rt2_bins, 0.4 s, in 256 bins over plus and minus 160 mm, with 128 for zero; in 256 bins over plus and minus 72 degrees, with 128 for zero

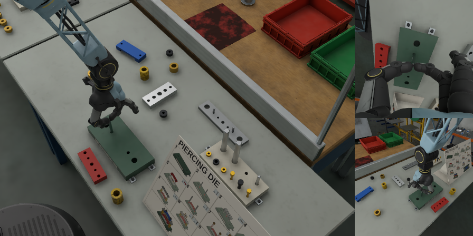R 547 49 953, -4 -2 -100, 93 37 -5, 2, tips 0 -16 158, 30 96 176, 0 10 160, -30 96 176. Base. Camera 389 -820 2118, 26 54 -80, 90 -43 0

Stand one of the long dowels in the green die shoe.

0 128 128 117 128 128 128 255 128 137 122 128 125 129 128 115 116 128 125 129 128 128 128
